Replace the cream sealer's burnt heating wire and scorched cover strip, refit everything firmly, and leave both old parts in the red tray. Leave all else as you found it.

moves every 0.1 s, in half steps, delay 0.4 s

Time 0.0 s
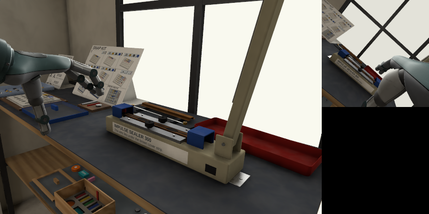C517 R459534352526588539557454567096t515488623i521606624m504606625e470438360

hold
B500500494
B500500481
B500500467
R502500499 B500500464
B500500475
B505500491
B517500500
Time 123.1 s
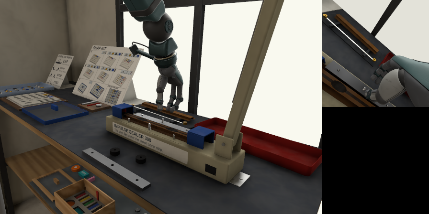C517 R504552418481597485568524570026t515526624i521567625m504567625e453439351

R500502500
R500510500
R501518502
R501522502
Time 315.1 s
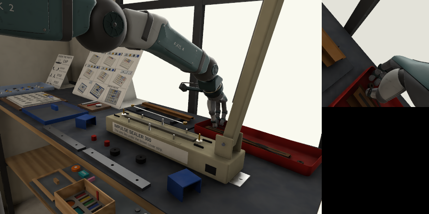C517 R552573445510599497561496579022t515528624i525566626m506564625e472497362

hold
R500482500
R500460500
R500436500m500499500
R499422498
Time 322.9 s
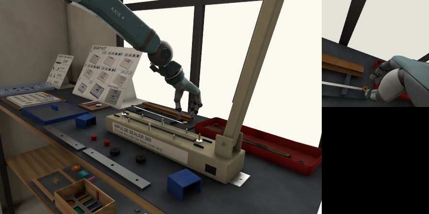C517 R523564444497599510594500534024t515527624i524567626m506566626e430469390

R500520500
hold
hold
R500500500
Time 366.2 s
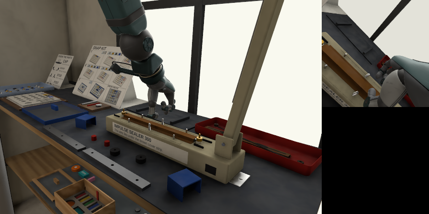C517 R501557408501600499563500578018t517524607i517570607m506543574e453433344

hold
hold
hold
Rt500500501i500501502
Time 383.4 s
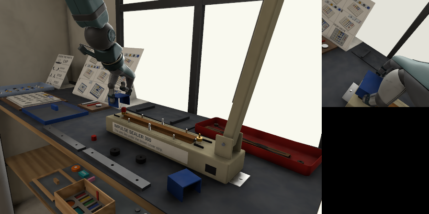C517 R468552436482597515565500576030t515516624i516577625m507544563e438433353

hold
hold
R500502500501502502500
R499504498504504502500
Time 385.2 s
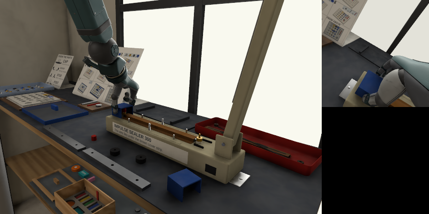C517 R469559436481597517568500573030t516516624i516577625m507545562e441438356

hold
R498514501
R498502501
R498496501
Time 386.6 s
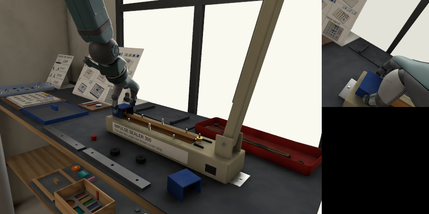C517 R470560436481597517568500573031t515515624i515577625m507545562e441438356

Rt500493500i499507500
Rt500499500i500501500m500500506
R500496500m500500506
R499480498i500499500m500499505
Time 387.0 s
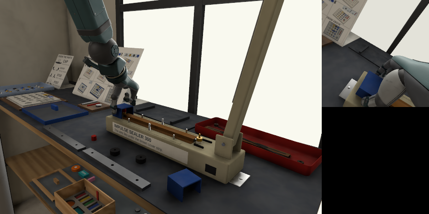C517 R469560436481597517568500573042t515508624i516585626m507545564e441438357

R498462497t500501500
R487448487498492497500m500500502
R472448475495484492500
R456468462491476487500
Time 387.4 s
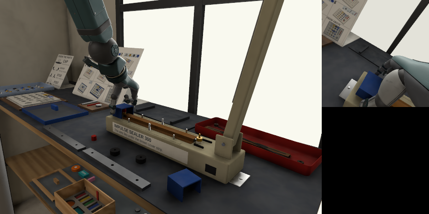C517 R469559436481597517568500573047t515504624i515588626m507544572e441438356

R449490454490472485500
R445502452490470485500
R445506452490470485500
R446512454490468485500
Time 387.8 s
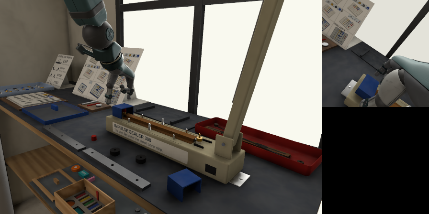C517 R466549432484598514562499578046t515505624i515588625m507544574e438431350

R450526456490470485500
R464554471494480490500
R480576484495490496500
R490572495497496499500
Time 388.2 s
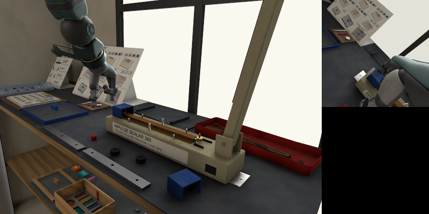C517 R455549421494600505543498590046t515505624i515588625m507544574e433425345

R494550499
R497524499
R500508500
hold
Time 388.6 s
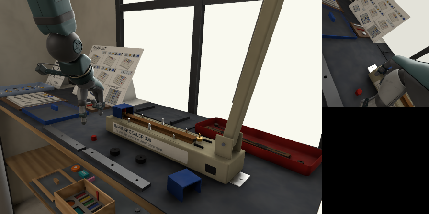C517 R449562415500600500531500595046t515505624i515588625m507544574e432428349

hold
Rt500506500i500494500
Rt500512500i500488500
Rt500512500
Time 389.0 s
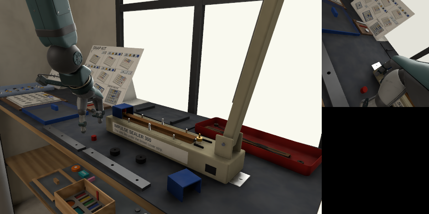C517 R449566415500600500531500595046t515505624i515588625m507544574e433433354

Rt500511500i500488500
Rt500509500
Rt500508500
Rt500498500
Rt501506499i501489498m500500498
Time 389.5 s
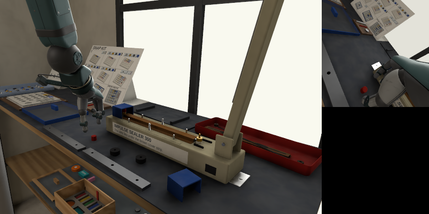C517 R449566415500600500531500595032t515514624i515579626m507544574e433433354

Rt500503500i500497500m499500500
Rt501511498i501490498m500500499
Rt499501501i499503501m500500501
hold
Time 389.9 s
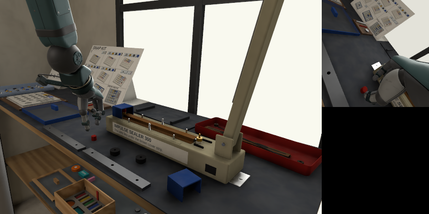C517 R449566415500600500531500595020t515523624i515571626m507544574e433433354

hold
Rt500498500
hold
hold
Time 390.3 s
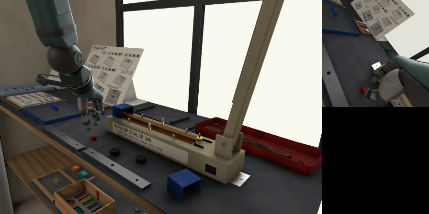C517 R449566415500600500531500595010t516529623i516563624m506544574e433433354

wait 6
R500502500
R502514499
R502528499
R503536501
R503536501
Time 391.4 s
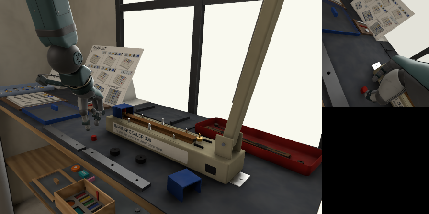C517 R449566415500600500531500595016t515525624i515568626m506544574e433433354

R502530499
R502522499
R499512498
R500504500
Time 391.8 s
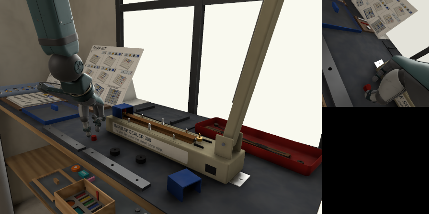C517 R449572415500600500531500595016t515525624i515568626m506544574e434436357

hold
hold
Rt500506500i500494500
hold
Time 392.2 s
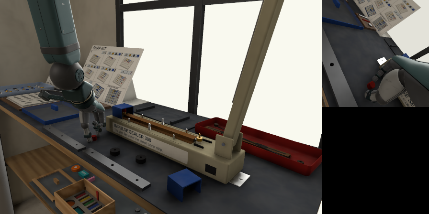C517 R449576415500600500531500595016t515525624i515568626m506544574e435440361

Ri500493500
Rt500505500i501493500
Rt500504500i501493500
Rt500505500i501493500
Rt500502499i501495498
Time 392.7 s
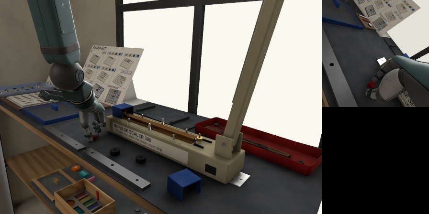C517 R449576415500600500531500595009t515530624i515563626m506544574e435440361

Rt501508497i502490496m500500498
Rt501513495i502486494m500500497
Rt501516495i502486495m500500497
Rm500500497
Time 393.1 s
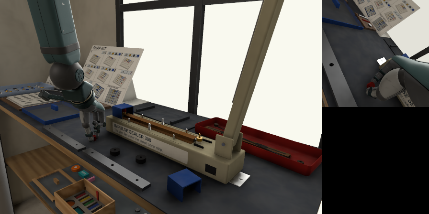C517 R449576415500600500531500595004t515532625i516559627m506544574e435440361

Rt502514496m500500497
Rm500500497
Rm500500497
hold
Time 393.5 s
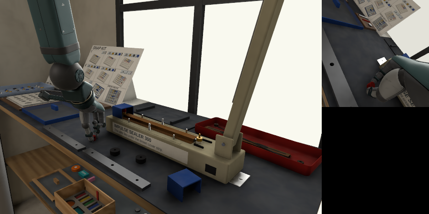C517 R449576415500600500531500595003t515533624i516557625m506544572e436440361

R500490500m500500497
R500470500
R500446500
R499426498m500500497
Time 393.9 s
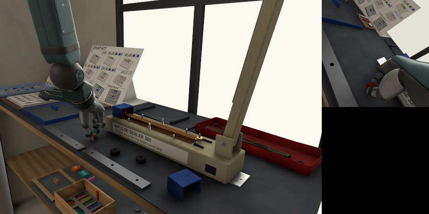C517 R449576415500600500531500595003t515533624i516557626m507544568e436440361

R506414498500502500500
R516412495500504500500
R538430485500510500500
R571460473500518500500
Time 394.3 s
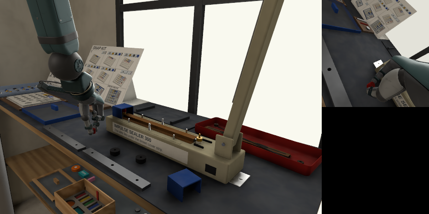C517 R449568415500600500531500595003t515533624i516558626m507544566e434435357

R593484467498522501500
R601496461498524501500
R603500460500524500500
R604500459500524500500
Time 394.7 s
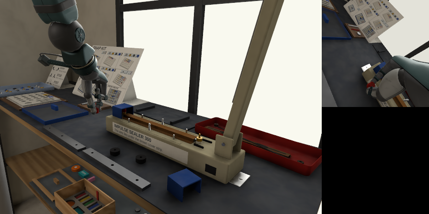C517 R455552413500600501536499593003t515533624i516558626m507544563e432424344

R605500461500524500500
R607502460499524498500
R606502458499524498500
R606500458499522498500
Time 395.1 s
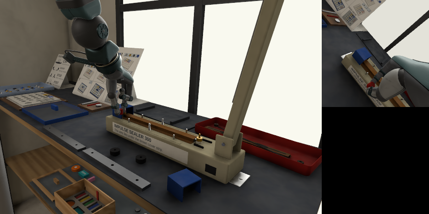C517 R475551405500600500552500585003t515533624i516558626m507544563e439423339

R604500459501522497500
R604500459501522497500
R602500458500520500500
R596500460500518500500
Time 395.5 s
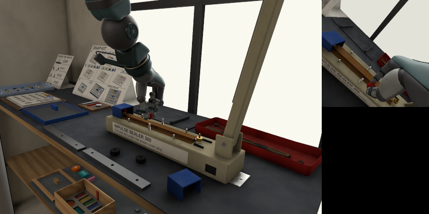C517 R496551398499600500566501575003t515533624i516558626m507544563e447425337

R577508467499514498500
R544522479499508498500
R520524490
hold
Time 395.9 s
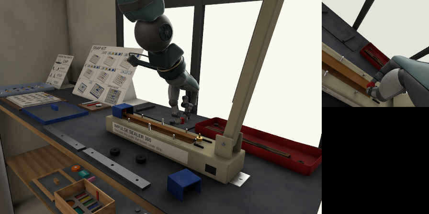C517 R517551390499600500577500564003t515533624i516558626m507544563e456428334

hold
hold
hold
R503506501
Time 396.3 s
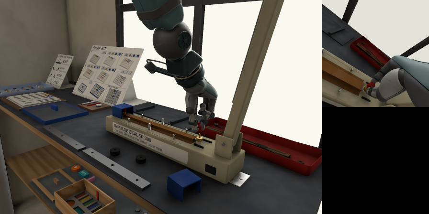C517 R525555386500600500580500560003t515533624i516558626m507544563e462432333

R504510500
R504510500500502500500
R503508501
hold
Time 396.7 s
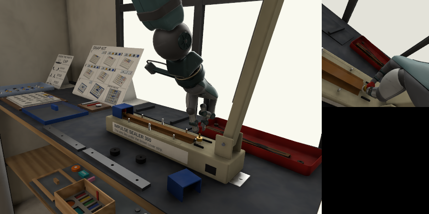C517 R526555386500600500580500560003t515533624i516558626m507544563e462432333

hold
hold
R500506500t503521492i504480491
R500510500t504525490i505476489m500501500
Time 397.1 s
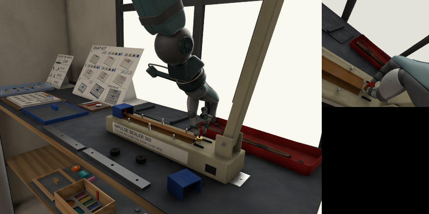C517 R526557386500600500580500560003t515533624i516558626m507544563e463434334

R500512500t504526490i504475489
R500510500t505525490i501475488
R498510501
R500514500500500500500
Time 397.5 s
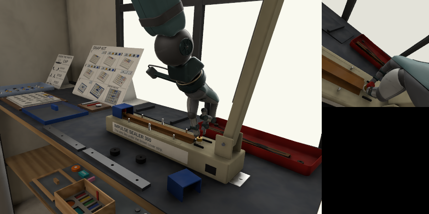C517 R526558386500600500580500560002t515534624i519557626m507544563e464434334

hold
hold
R498506501
R498500501
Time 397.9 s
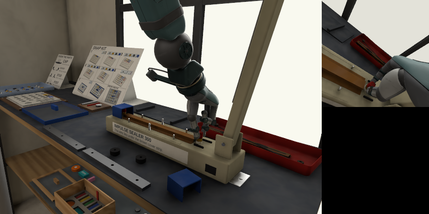C517 R526559386500600500580500560002t515534624i517557625m507545563e464435335

R498494501
R499488498
hold
hold
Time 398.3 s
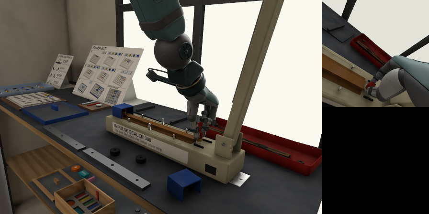C517 R527559386500600500580500560002t515534624i517557625m507545563e464435335

R498494501t503520493i502481492
R498498501t501507498i500493498
Rt500499500i501501500
R500498500t500497500i501503500
Rt501495500i501505500
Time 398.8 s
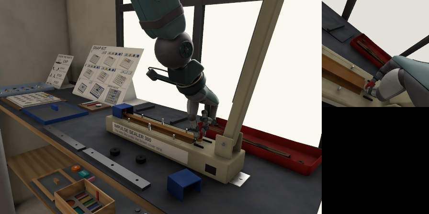C517 R526559386500600500580500560002t516534624i517557626m507545563e464435335

Rt500491499i499510499m500499505
Rt500493500m500500505
Rt500497500i499505500m500498508
R500498500i499501500m500499506
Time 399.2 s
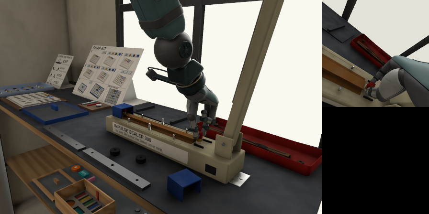C517 R526559386500600500580500560006t515531624i517559626m507545563e464435335

R499482498t500501500m500499505
R496466500
R478452502500496500500
R457450507500494500500
